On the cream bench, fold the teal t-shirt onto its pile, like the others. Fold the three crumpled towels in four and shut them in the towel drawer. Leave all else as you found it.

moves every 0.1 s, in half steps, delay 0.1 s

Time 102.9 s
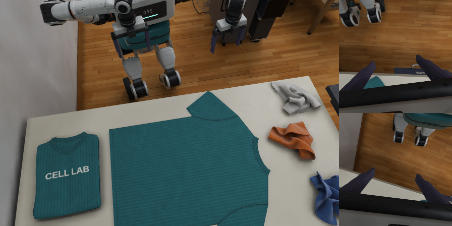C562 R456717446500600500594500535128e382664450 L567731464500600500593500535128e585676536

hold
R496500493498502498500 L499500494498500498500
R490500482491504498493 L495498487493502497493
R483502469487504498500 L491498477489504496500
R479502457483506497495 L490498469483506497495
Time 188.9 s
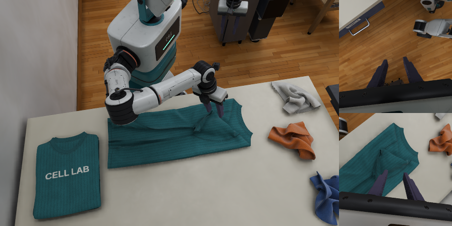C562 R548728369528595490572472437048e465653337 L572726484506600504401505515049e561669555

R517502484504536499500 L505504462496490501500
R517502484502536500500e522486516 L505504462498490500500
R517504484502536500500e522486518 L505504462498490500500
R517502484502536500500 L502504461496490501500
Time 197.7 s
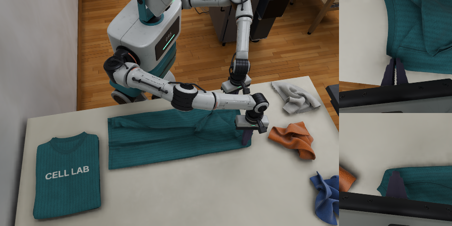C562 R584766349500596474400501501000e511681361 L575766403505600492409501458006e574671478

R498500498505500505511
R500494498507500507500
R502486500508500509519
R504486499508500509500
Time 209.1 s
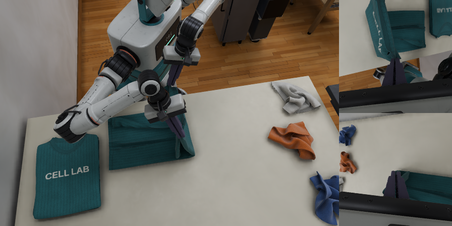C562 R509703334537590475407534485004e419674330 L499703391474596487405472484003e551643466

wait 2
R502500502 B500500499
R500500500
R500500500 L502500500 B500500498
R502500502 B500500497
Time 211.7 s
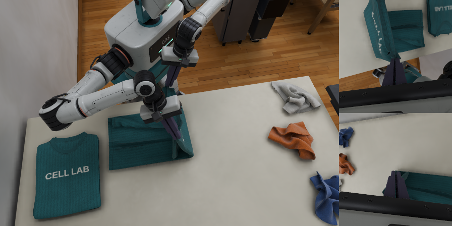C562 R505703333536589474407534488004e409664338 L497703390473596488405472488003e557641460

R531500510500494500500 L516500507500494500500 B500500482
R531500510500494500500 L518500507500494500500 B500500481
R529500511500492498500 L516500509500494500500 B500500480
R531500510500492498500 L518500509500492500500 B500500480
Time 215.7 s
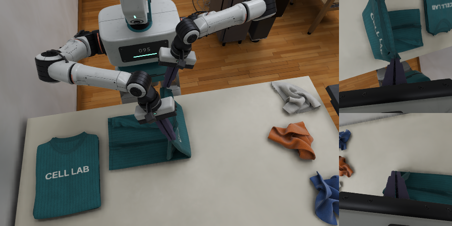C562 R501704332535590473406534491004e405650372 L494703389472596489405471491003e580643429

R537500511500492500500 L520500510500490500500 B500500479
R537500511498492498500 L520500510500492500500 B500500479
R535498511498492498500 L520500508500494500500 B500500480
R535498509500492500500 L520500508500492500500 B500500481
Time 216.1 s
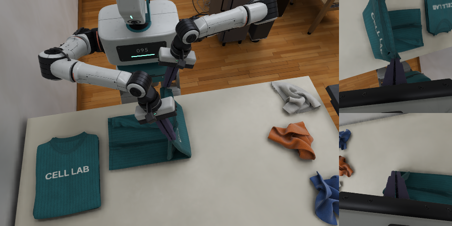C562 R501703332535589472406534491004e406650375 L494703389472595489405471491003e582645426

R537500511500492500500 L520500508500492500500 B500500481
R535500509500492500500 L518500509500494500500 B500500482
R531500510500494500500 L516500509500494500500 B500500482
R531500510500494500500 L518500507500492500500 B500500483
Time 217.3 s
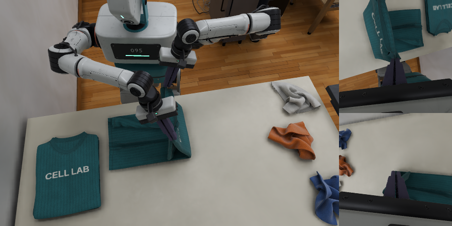C562 R502703332535590473406534490004e411653383 L495703389472595488405471490003e584650418

R522500506500494500500 L511500506500496500500 B500500489
R520500506 L511500504500496500500 B500500490
R520500506500496500500 L511498504500496500500 B500500490
R520500506 L509500504500496500500 B500500491
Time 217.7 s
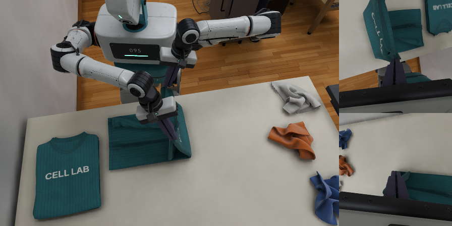C562 R502704332535590473406534490004e413654385 L495703389472595488405471490003e585652416

R517500505500496498500 L509500504500496500500 B500500492
R515498505 L509500504500496500500 B500500493
R513498503500496500500 L507500505 B500500494
R513500503 L507500505500498500500 B500500494
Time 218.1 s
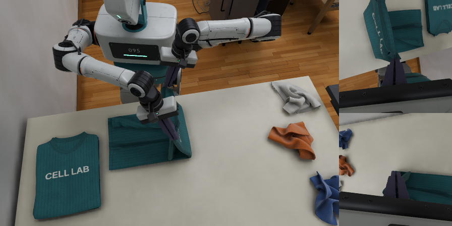C562 R503703332536590473407534490004e414654386 L495703389473595488405471490003e585653415

R511500504500498500500 L507500503 B500500495
R511500504 L504500501500498500500 B500500496
R509500502500498500500 L504500501 B500500497
R507500503 L505500503500498500500 B500500497
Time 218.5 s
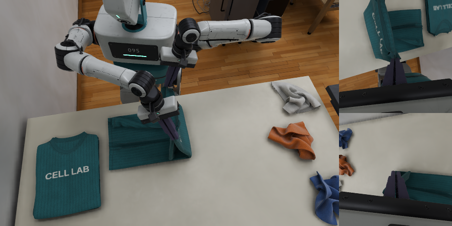C562 R503704332535590474407534489004e415655387 L496703389473595488405471489003e586654414

R506500501500498500500
R504500501 L502500502
R504500501 L504500501502498500500
R504500501
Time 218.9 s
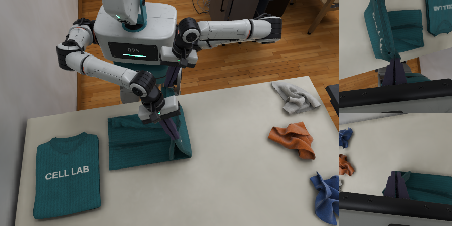C562 R504704333536590474407534489004e416655387 L496703390473595488405471489003e586655414

L500500500500500500500
hold
hold
R500500500
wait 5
Le500514482
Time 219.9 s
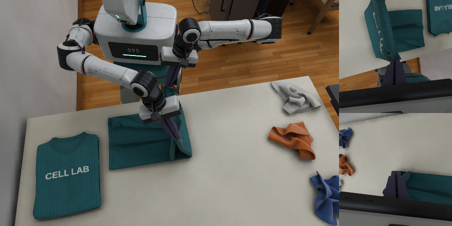C562 R505704333536590474407534489004e416655387 L496703390473596488405472488003e586655414

Le500526467
Le500526469
Le498524470
Le496524470
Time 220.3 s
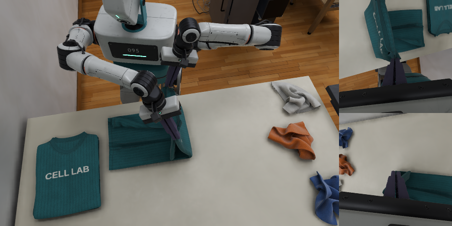C562 R505704333535590474407534489004e416655387 L496703390473596488405472488003e586660407

Le496526470
Le494526471
Le492524469
Le490522469
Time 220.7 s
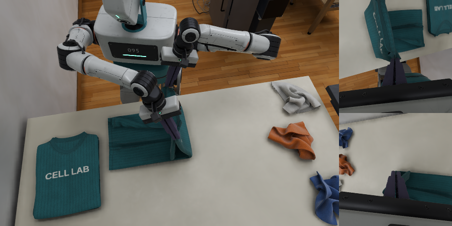C562 R505704333536590474407534489004e416655387 L496703390473595488405471488003e584666401

R489504498 L489504498
R479508496502498498500 L479508496502500498500
R466510495 L464512495501498496500
R456514495504498497500 L454518493501498494500
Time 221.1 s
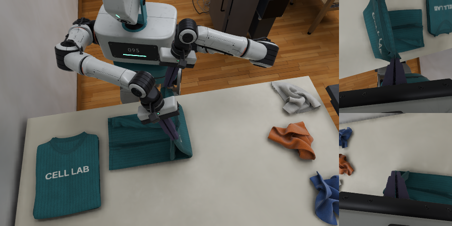C562 R501705332536590475407534488004e411655386 L493704389474596489405473488003e580665394

R450520494504496497500 L449522492501498494500
R447524492504496497500 L445522491501498494500
R449524492505496497500 L445524491501498494500
R450524494505496497500 L447526490501498496500
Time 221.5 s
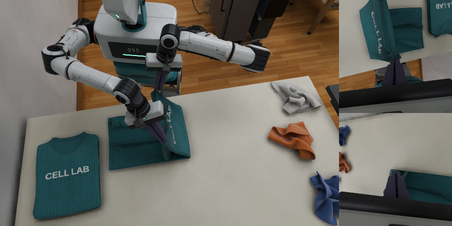C562 R490709331539589478408537487004e399659384 L481709387480597489403479486003e566659384

R450526494504498497500 L447528490501498496500
R449528492504498497500 L447528492501498494500
R451528491504496497500 L449530492501498494500
R454530493504496497500 L451530491503500493500
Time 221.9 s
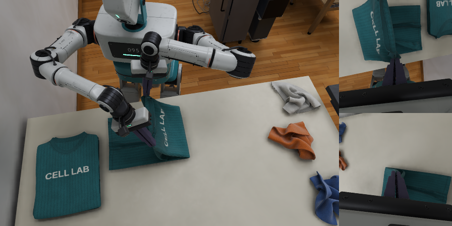C562 R479715329542589481409539486004e388663383 L470715385485598490403484484003e551657377

R454532493504498499500 L453532491503502493500
R452534493 L453534491503502493500
R453536491502498502500 L454536493503504493500
R453536491502498502500 L454536493502504491500
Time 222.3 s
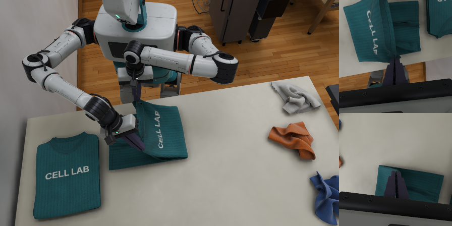C562 R469722328543589484410540485004e380668384 L459723383491599493402490485003e537658372

R454540493505498503500 L454538493502504491500
R456542493 L454540493503504493500
R458542492502500502500 L458544492503504493500
R458544492502498502500 L460544492501504494500
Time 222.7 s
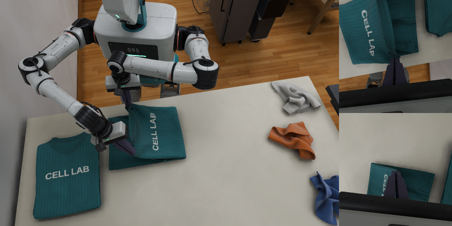C562 R459732326541590486409539485004e374674385 L449731382498600495401497488003e522661369

R458544492503498504500 L460544492502504491500
R460546494503500504500 L460544494502506491500
R464546493503500504500 L462546493503506493500
R466546493503498504500 L464546493503504493500
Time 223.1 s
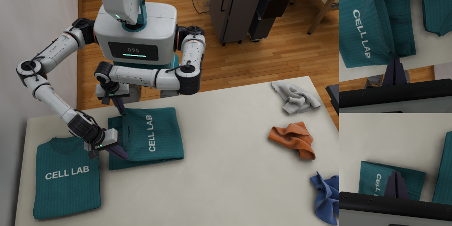C562 R450742324540591489409538485004e370679385 L440742380505600497400504491003e509666368

R466548493503498505500 L466548495505504493500
R466550495506498507500 L466548495505504493500
R471550496506498507500 L470548494503504495500
R475544497504498507500 L474546495503504495500
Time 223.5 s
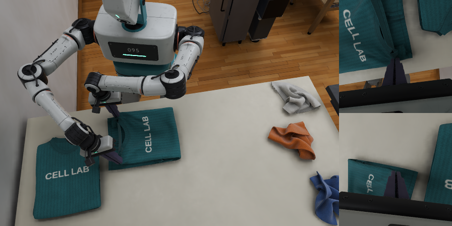C562 R442752323536593493407534484004e369684385 L433752379511599501401511495003e498674369

R479536496501498506500 L479538498503504495500
R485528497501498504500 L485526497
R491516498 L493514497
R498504498500500502500 L498504500500500500500
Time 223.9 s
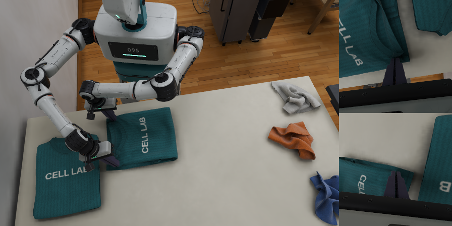C562 R438760322533594495406531484004e370687384 L429760378514599502401514497003e493678370

hold
hold
R500500500
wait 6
R500502500500502502500 L498502500
R498502500501502506500 L498504500500498500500
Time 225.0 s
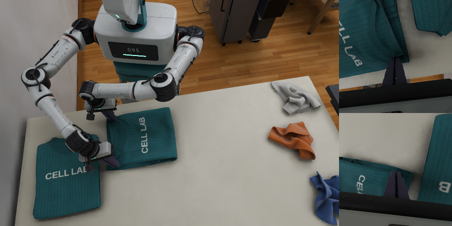C562 R438760322532595495406531484004e370686384 L429760378514599502401514497003e493678370

R496504501502502510500 L500506500500496500500
R494506499504502511500 L500506498498494502500
R494508499505504513500 L498506498498494502500
R494506499503504514500 L500506500500494500500
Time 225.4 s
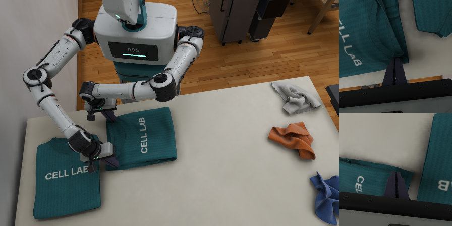C562 R437761322524597497404523487004e374685382 L428761378513599502401513493003e493678370

R494504499501504514500 L500506500500494500500
R494504499503504514500 L498506500498494502500
R494506501502502512500 L498506500
R496504501502502508500 L500504498500498500500
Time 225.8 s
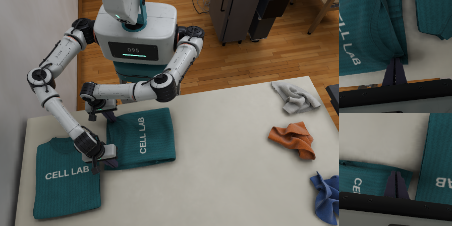C562 R436762322515599498402515490004e379683381 L428762378512599502401512489003e493679370

L500502500500498500500
R500502498500500502500
hold
R500502500
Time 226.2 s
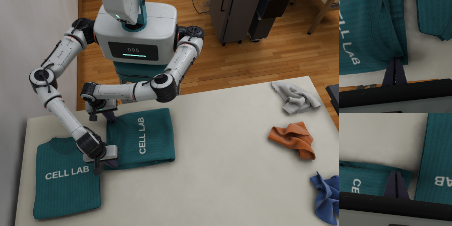C562 R436762322513599499401512490004e380683380 L428762378512599502401512488003e493679370

hold
R498502500500500500510 L498502498500500500510
R496502499500500500506 L496502499500500500507
R491502498500500500516 L492502500500500500516
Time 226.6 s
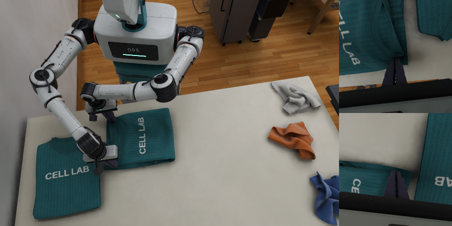C562 R435762322513599499401513490004e380683381 L428762378512599502401512489003e493679370

R487502498 L489502498
R487502498500500500526 L489502498500500500526
R491500498e500492500 L489500498
R491500498500500500525 L490500500500500500510
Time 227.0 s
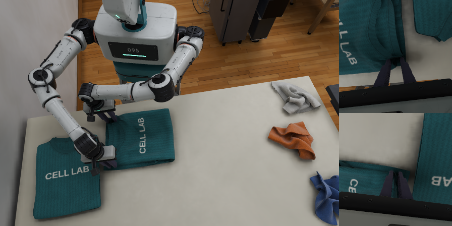C562 R433763322513599499401513490030e379683381 L425763378512599502401513489029e490680371

R492500500 L490500500
R488500500500500500510 L491500498500500500509
R489500498 L491500498
R491500498 L491500498
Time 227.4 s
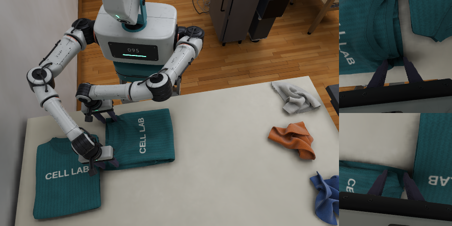C562 R431763322513599499401513490050e377682382 L423763377512599502401513489048e488680372

R494500499 L494500499
hold
hold
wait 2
R500496500 L500498500
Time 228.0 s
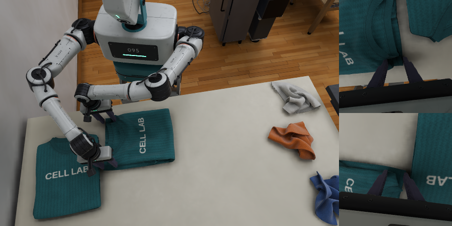C562 R430763322513599499401513490050e377683382 L423763377512599502401513489048e488680372

R500492500500500502500 L500494500500500502500
R500490502 L500490500498500502500
R501490504498500502505 L500488502498500502509
R500494508498500502500 L503492504
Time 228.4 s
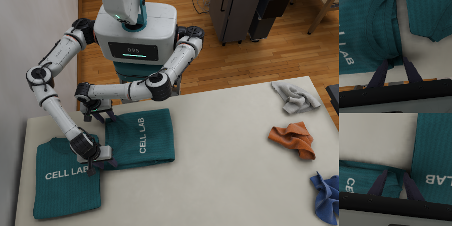C562 R430761322512599498401511490050e377681382 L423761378511599501401511489048e489679372

R500498510500500502508 L505498505500500502513
R502502508 L505502503
R501502506 L502502502
R498506502 L502506502
